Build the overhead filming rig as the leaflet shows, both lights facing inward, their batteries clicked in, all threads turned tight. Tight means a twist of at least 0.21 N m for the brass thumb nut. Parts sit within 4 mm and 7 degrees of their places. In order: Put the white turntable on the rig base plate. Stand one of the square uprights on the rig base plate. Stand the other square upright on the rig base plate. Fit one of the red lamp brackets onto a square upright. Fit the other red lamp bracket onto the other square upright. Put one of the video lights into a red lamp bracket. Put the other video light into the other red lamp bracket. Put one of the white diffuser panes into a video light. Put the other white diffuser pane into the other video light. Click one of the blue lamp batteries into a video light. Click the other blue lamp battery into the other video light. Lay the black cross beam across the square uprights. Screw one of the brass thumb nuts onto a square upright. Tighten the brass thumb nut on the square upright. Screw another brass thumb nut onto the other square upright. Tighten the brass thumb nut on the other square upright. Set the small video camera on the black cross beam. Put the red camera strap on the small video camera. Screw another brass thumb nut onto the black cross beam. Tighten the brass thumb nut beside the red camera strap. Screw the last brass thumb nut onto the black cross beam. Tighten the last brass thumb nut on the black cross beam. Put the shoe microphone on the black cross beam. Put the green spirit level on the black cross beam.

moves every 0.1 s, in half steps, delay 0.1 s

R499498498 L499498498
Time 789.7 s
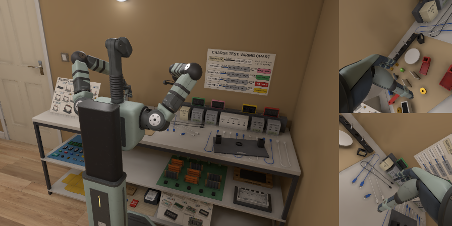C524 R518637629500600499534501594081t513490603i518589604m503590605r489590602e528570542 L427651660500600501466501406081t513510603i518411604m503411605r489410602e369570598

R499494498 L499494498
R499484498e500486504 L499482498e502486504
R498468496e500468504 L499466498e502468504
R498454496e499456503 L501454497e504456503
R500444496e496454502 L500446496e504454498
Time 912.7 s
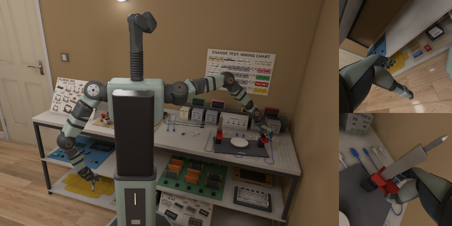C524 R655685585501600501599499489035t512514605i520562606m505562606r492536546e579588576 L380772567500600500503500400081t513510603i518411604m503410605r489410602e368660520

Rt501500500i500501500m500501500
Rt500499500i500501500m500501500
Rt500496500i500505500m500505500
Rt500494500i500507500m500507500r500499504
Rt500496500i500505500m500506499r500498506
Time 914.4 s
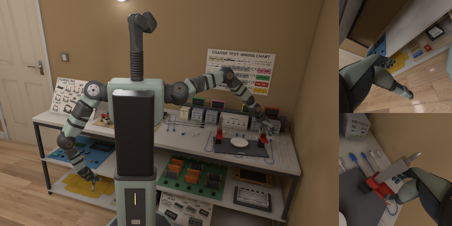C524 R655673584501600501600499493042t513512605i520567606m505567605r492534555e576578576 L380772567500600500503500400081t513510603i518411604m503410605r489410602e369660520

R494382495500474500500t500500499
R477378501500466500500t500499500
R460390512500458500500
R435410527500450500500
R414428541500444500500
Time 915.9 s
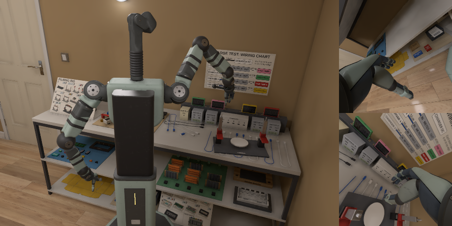C524 R594639620500600501547499588042t512512604i520566606m505567605r492534555e540543584 L380772567500600500503500400081t513510603i518411604m503410605r489410602e369660520

R393512571500468500500
R395512572500468500500
R395514572501468501500
R396516570501470501500
R397518572500472500500
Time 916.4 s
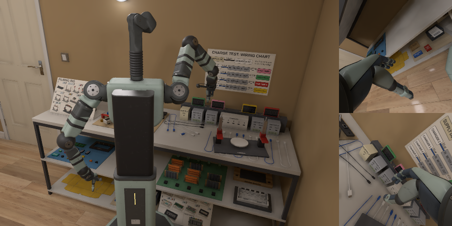C524 R566643640500600501519499598042t513512604i520566606m505567605r492534555e527543592 L380772567500600500503500400081t513510603i518411604m503410605r489410602e369660520

R396518573500472500500
R396520573500472500500
R397522572500472500500
R399526570501474501500
R400528569501476501500
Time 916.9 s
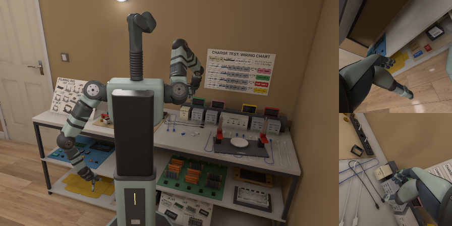C524 R538649660500600500493500600042t513512604i520566606m505567605r492534555e513549600 L380772567500600500503500400081t513510603i518411604m503410605r489410602e369660520

R400532569500476500500
R400538569500474500500
R401544567501476499500
R404550567503478500500
R408558563501478501500
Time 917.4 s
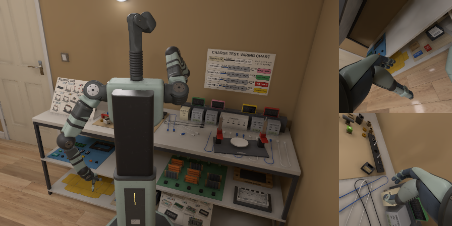C524 R511659679500600500471500596042t513512604i520566606m505567605r492534555e504561609 L380772567500600500503500400081t513510603i518411604m503410605r489410602e369660520

R411564557501480501500
R420574549501484499500
R427580542500488500500
R443574530
R461562519
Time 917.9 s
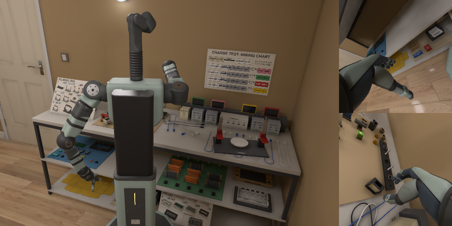C524 R489678693500600499457501590042t513512604i520566606m505567605r492534555e500583618 L380772567500600500503500400081t513510603i518411604m503410605r489410602e369660520

R478548510503500500500
R489536503
R497518500
hold
R503500497
